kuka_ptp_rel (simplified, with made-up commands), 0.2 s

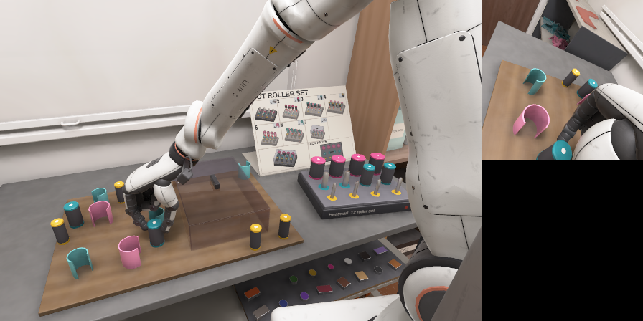R joints -37 18 118 54 29 -98, 443 410 71, 0 0 -100, 26 96 0, 13, tips 21 42 176, 22 92 178, 9 61 97, -14 57 87, -30 57 78. Torso joints 531. Base. Camera -115 283 540, 87 -12 -47, -13 -99 2

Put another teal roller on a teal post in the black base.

PTP_REL {A1 0.00, A2 -0.10, A3 -0.03, A4 -0.24, A5 0.07, A6 0.23}
GRIP(0.4)
SET_middle({middle_x 0.1, middle_y 0.1, middle_z -2.7})
SET_ring({ring_x -0.9, ring_y 1.0, ring_z -2.6})
SET_little({little_x -0.7, little_y 1.1, little_z -2.9})
